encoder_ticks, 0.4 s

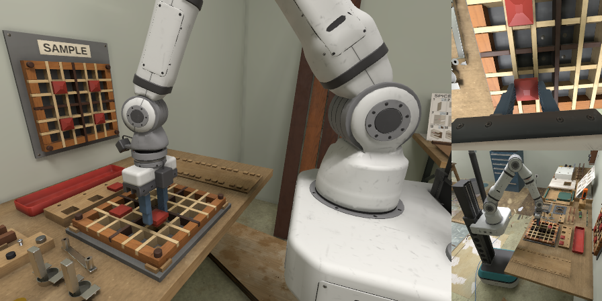R joints -15 31 127 0 22 22, 459 104 63, 0 0 -100, -14 -99 0, 37. Torso joints 530. Base. Camera 163 481 361, 31 -90 -31, -94 -33 1
1883,2405,3492,2051,2296,2303,37,530,0,0,2048

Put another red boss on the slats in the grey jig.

1883,2415,3490,2052,2288,2303,0,530,0,0,2048
